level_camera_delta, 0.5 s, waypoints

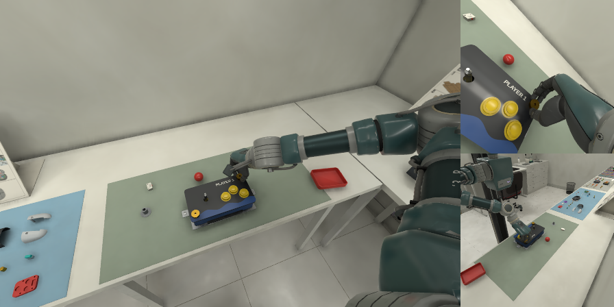R 32 543 420, 1 100 0, -48 1 88, 16, tips 14 30 124, 24 61 125, 6 61 125, -10 43 56, -22 42 51. Base. Head -20 46. Camera 607, 0 72 70, 100 0 0

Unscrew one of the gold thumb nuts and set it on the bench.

R499500501500503501505t500497500i500503500m500503500r500500500l501499501 B500500500
